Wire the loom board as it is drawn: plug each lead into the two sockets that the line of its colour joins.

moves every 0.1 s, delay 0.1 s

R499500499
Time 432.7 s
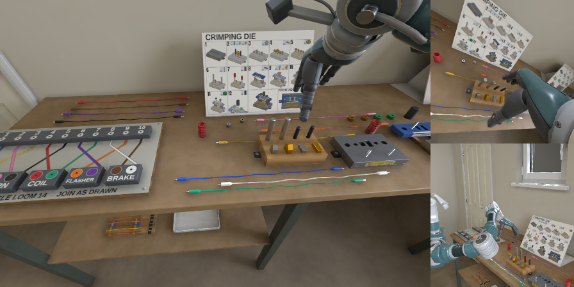C544 R550550334500600500524500597096t515488623i521606624m504606625r487607622l472604602e609529266

Rm500498500
Ri498500500m500481499r500489501l500498501
R498499499i496500500m500456485r500458494l502476507
Ri495500500m502445462r502436467l506446496
Rm502458456r503449447l507439468
Ri498500500m502482468r502476456l504462454
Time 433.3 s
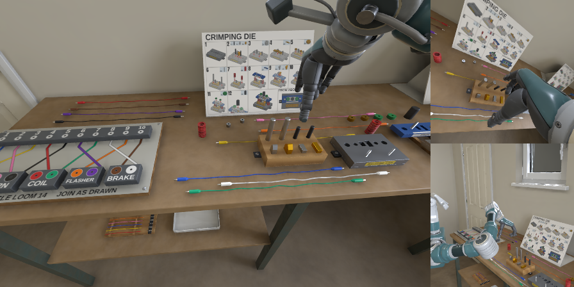C544 R550551334500600500524500597076t515488623i517605624m505553600r488550603l476563606e609529265

Rl502488463
Rm500499494l500500483
Ri500499500m500500496r500501495l501500494
R496499499t500506501i500494501
R491500498t500511501i500489501
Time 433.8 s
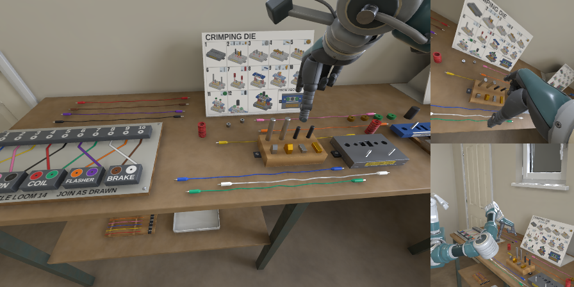C544 R550550334500600500524500597071t515488623i516604624m506544575r490540568l479539560e609529266

R490500497t500512501i499485498
Rt500511499i499486492
R497499499t500511494i500487485
Rt500513485i501489485
Rt501511484i502490491
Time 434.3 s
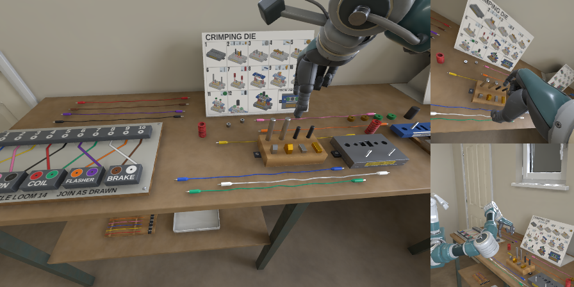C544 R547550333500600500524500597040t515507621i515581614m506544575r490540566l479539559e608529267

Rt501508488i502490497
Rt501510495i501490500
R498499498t501510498i501495500
Ri500499499
Rt500506498i501492496m500500498r500500498l500501499
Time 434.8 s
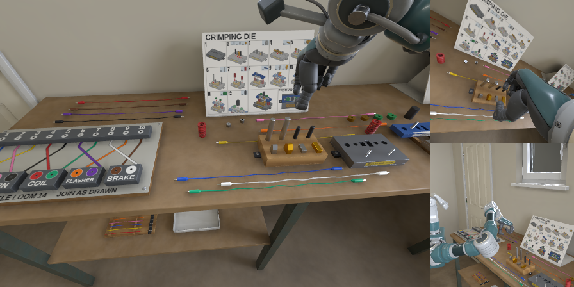C544 R547550333500600500524500597017t517523607i517568608m506544575r490540566l479539559e608528267

Rt499497500i500497500m500499500r500499500l500501500
Rt500501500r500500501
Rt501502501m500500501r500500501l500500501
R498496499e500497500
R498491499t500507497i501492496m500501499r500500498l500500499e500492500
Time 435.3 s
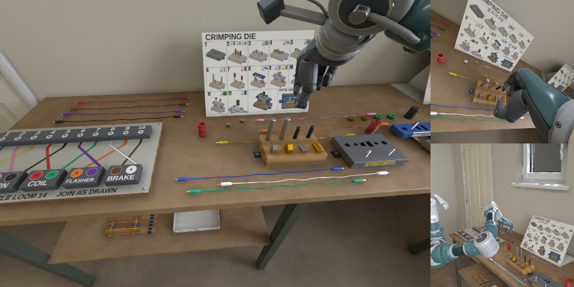C544 R547550333500600500524500597012t517527607i518565608m506543574r490540566l479540560e608528267

R498483499t500501500i500501500m500501500r500500499l500499500e500485500
R499477499i500502500e500480500
R499472500i499504502m500500501r500500501e500476500
R499473500e500476500
R498475499e500477500
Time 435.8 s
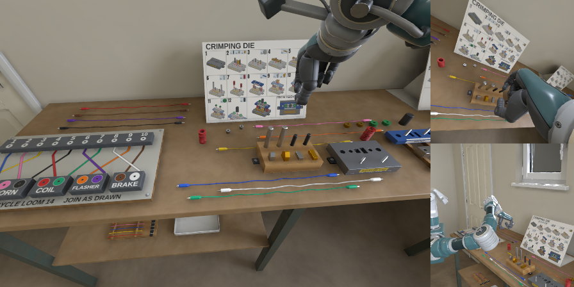C544 R547549333500600500524500597011t518529607i518565608m506544574r490540566l478539560e608529267

R498477499e501478499
R499478499e501479499
R499478499e501480500
R499477499e501479500
R498477499e501478500
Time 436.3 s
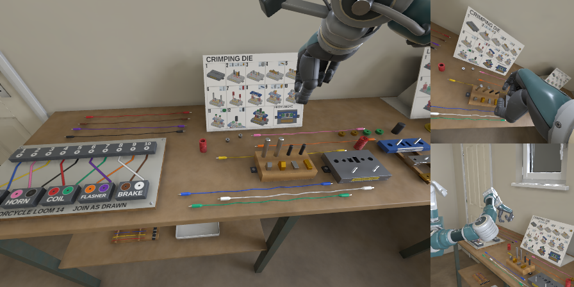C544 R547548333500600500524500597011t518529607i517565608m506544575r490540566l478539560e607529267

R498477499e501477499
R498478499e501478499
R499479499e501479499
R499483499e502482499
R499489499e502488500
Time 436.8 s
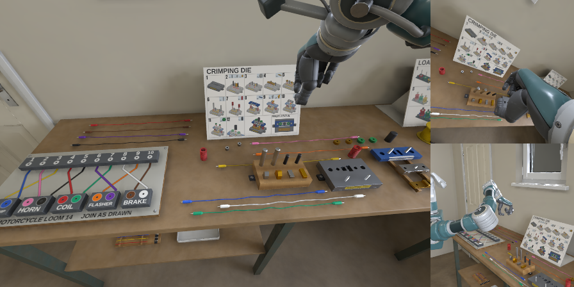C544 R547549333500600500524500597011t518529607i517565608m506544575r490540566l478539560e608529267

hold
hold
hold
R498499499
hold
B499503503
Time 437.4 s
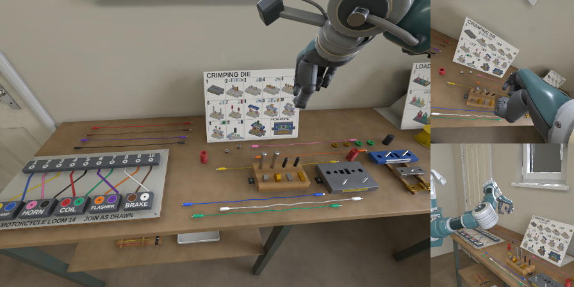C544 R547551333500600500524500597011t518529607i517565608m506544575r490540566l478539560e608529267

B497513515
B492528532
B487542550
B483553562
B482558568
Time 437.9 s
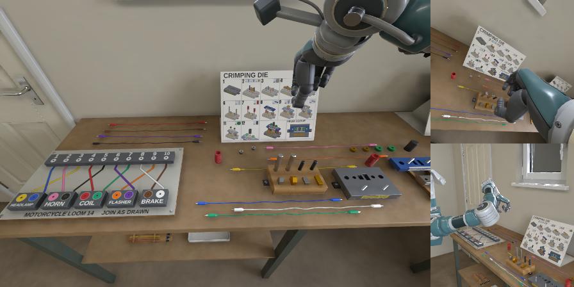C544 R545551333499600500524501597011t518529607i517565608m506544575r490540566l478539560e605528268

B482558567
R503499498 B484552561
B487542549
B491528533
B496512515
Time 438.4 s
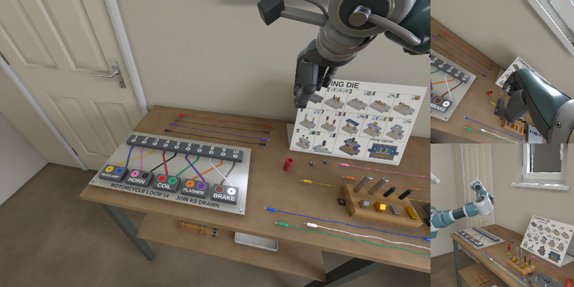C544 R548550333500600500524500597011t518529607i517565608m506544575r490540566l478539560e610529266

hold
hold
hold
hold
hold
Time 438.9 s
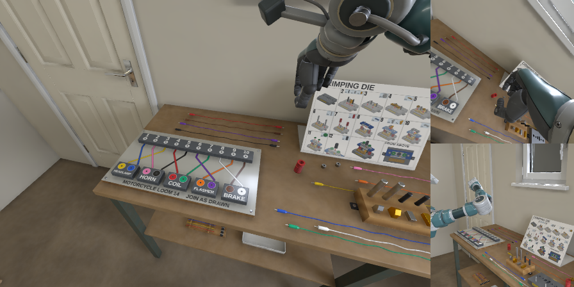C544 R547551333499600500524501597011t518529607i517565608m506544575r490540566l478539560e607529267

hold
hold
hold
hold
hold
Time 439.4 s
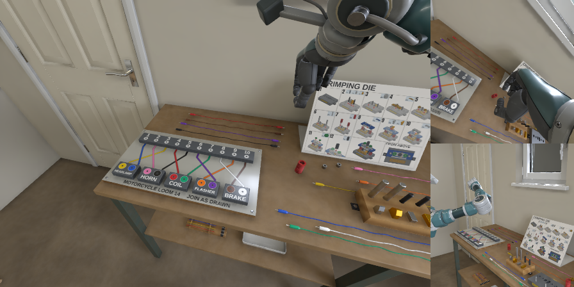C544 R547551333500600500524500597011t518529607i517565608m506544575r490540566l478539560e608529267

hold
R495501499500500502500
R490505498499500506500
R483509497497500512500
R475512495496500518500
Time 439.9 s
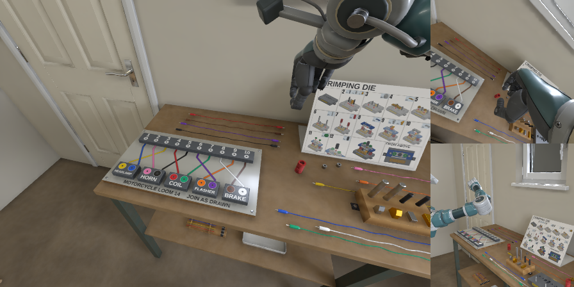C544 R545552333494600499524503597011t518529607i517565608m506544575r490540566l478539560e608530267

R468512493494501523500e505516501
R462512490492502528500e505519501
R457509487489503533500e506525501
R454505483485505539500e507528499
R453498481481508543500e507531498
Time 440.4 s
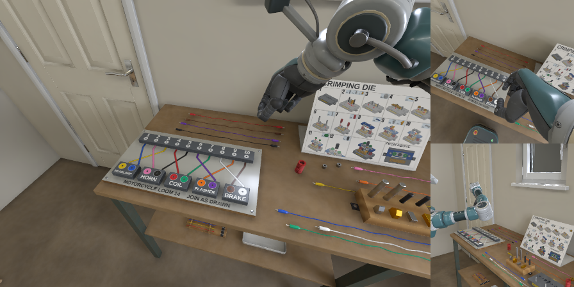C544 R525557328449585486520527594011t518529607i517565608m506544575r490540566l478539560e610538269

R455489479476510547500
R459479479470511550500
R468470482464512552500
R479462487458513553500
R493457494453513554500
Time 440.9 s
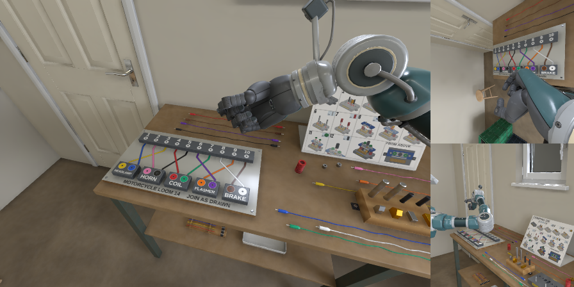C544 R504544318402506479490576564011t518529607i517565608m506544575r490540566l478539560e613555267

R507456502448512555500
R522461512443511556500
R535470521439508556500
R547483528438506556500e502541474
R555499532437504557500e499542472
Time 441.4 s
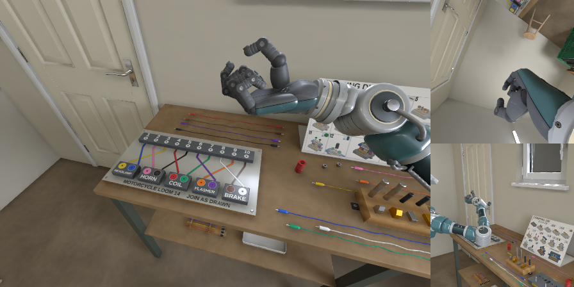C544 R515522326443427538420560495011t518529607i517565608m506544575r490540566l478539560e616574258

R559516533437503557500
R559533531438502558500
R556548527441502558500
R551561519443503557500e497527467
R544569510446505556500e499521466
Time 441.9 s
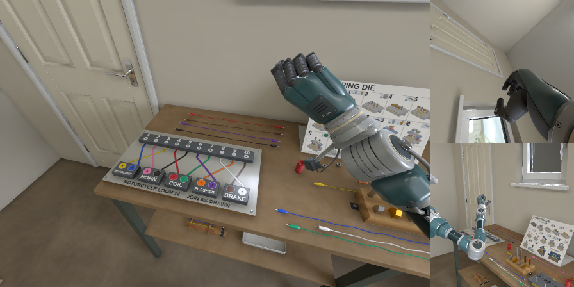C544 R547540344501484599414450493011t518529607i517565608m506544575r490540566l478539560e616591243

R537573500449507554500e499517466
R529576491452509551500
R522575483454510547500
R515570476458511542500
R510564471461513537500
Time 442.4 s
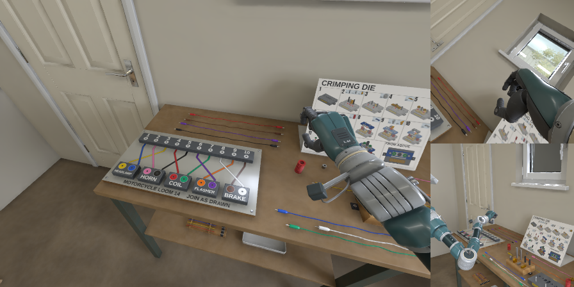C544 R563581339489564576485424563011t518529607i517565608m506544575r490540566l478539560e615600227

R505557468464513532500
R502549467468513528500
R500540468472512523500
R499533470476511518500
R498526474480509514500
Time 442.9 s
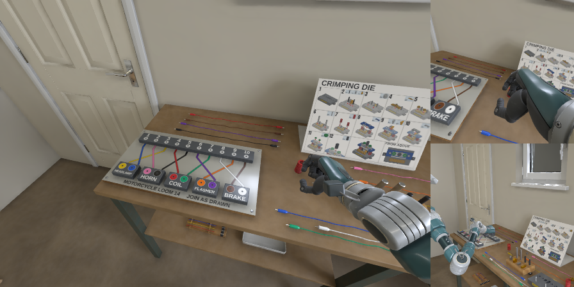C544 R564607322462585537532474591011t518529607i517565608m506544575r490540566l478539560e614601215

R497520478484507511500
R498513484488505507500
R498507490493503504500
hold
hold
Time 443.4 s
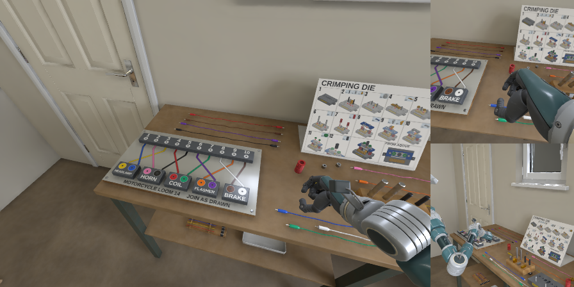C544 R563615313452585523544500590011t518529607i517565608m506544575r490540566l478539560e615600210

R499499500
hold
R499501500
R499508500
R499517499
R499526499
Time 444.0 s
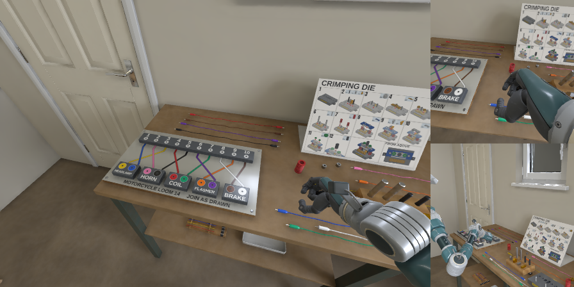C544 R563617313452585523544500590011t518529607i517565608m506544575r490540566l478539560e615601210

R499532500
R499529500
R498522500
R499515499
R499510499
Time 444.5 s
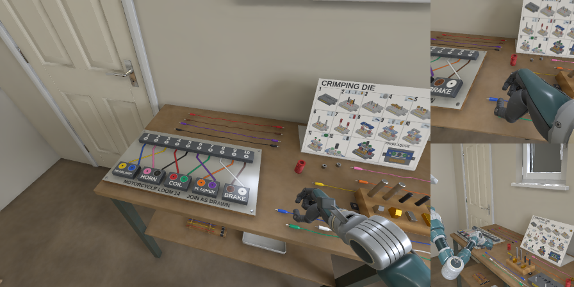C544 R563631313452585523543500590011t518529607i517565608m506544575r490540566l478539560e611605205

R499505500
hold
hold
R499499499
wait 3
R495507503
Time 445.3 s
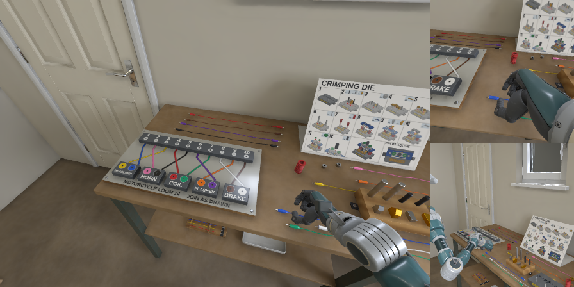C544 R563633313452585523544500590011t518529607i517565608m506544575r490540566l478539560e610606205

R491515506499501500500
R488520507
R489520507500502499500
R492518505
R495513502
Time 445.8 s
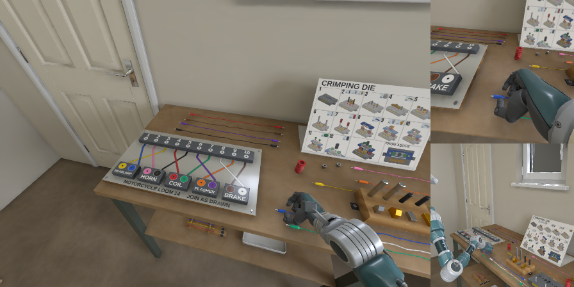C544 R559641316453585524545500589011t518529607i517565608m506544575r490540566l478539560e605612207

R497510500
R498508500
R499505500
hold
Rl501501500
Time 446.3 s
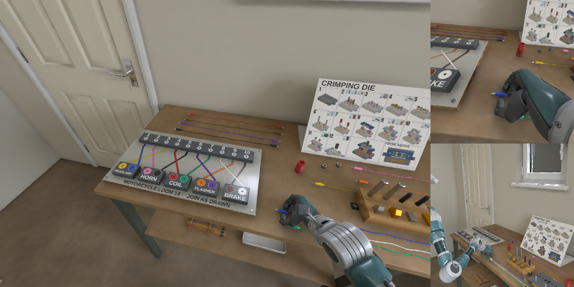C544 R559646316453585524545500589011t518529607i517565608m506544575r490540566l478538560e602615207

hold
hold
R499501499t499499500
R499502499
hold
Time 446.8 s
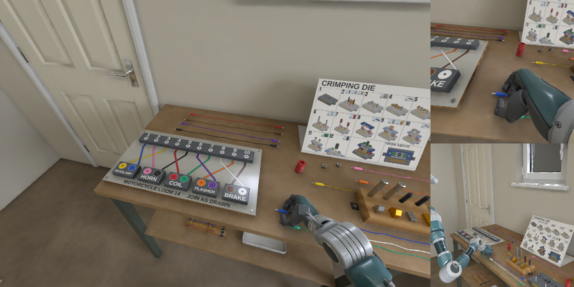C544 R559646316453585524545500589011t518529606i517565608m506544575r490540566l479539559e602615207

hold
Rt500504500i501495500
hold
Rt500504500i501495500
Rt499503500i500495500
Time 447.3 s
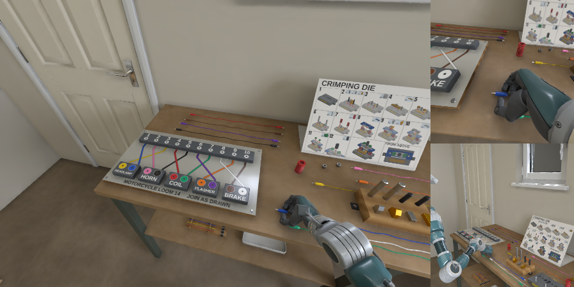C544 R559646316454585524545500589006t518531606i518561608m506544575r490540566l479539559e602615207

Ri500495500
Rt499502500i500495500
Rt500503500i501495500
Rt500503500i500499500
Rt500503499i501496498m500500499r500500499
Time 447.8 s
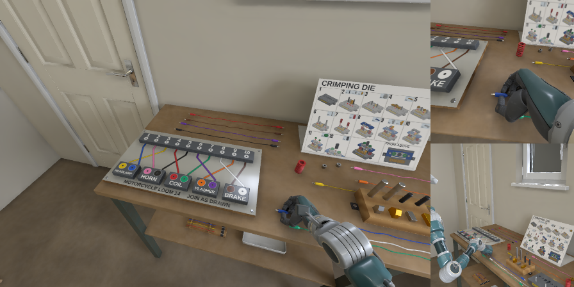C544 R559646316454585524545500589001t518534606i519556608m506544574r490540566l479539559e602615207

Rt500507496i501492495m500500497r500500497l500500498
Rt501511494i502488493
Rt501512494m500500497r500500497l500500497
Ri502489494m500500497r500500497
Rm500500497r500500497l500500498
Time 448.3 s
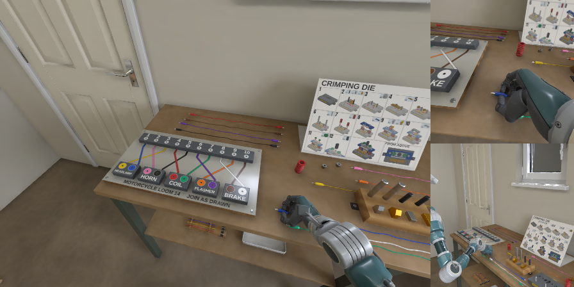C544 R559646316454585524545500589000t519535606i522555608m506544571r490540563l479540557e602615207

R498500499m500500497r500500497l501501498
R498496499m500500497r500500497l501501498
R499491499
R499486500t500509495i502491495m500500497r500501497l500500498
R499484500t500506497i501494497m500500497l500500498
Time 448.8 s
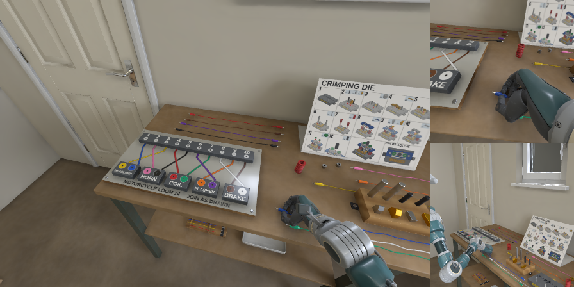C544 R559644316453585524545500589000t518535606i519554608m506544566r490540559l479540554e602615207

R498483499l500500498
R499485499m500501498r499501499l500501498
hold
hold
Rr500501499
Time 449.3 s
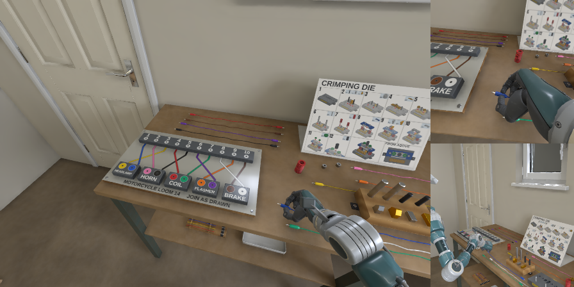C544 R559637316453585524545500589000t518535606i519554608m506545563r490541557l478541551e604613209

hold
R498496499500499499500
R498489500499496498500
R498479500498492495500
R497469501497488492500
R496461501496485490500
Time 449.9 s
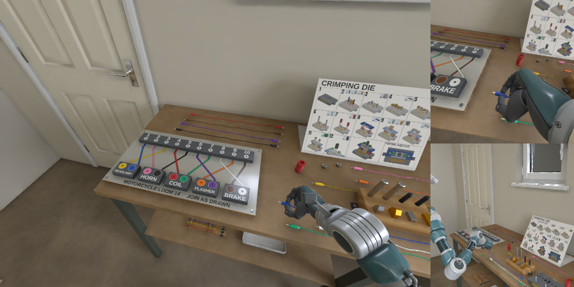C544 R559632316456588519539500592000t518535606i519554608m506545563r490542556l478541551e607611212

R496458501496483489500t500506497r500501500
R496457501497483488500t500507497i502492496
R496457501498483488500t500509496i502491495
R496457500499483488500t500506497i501494497
R496457499499483489500
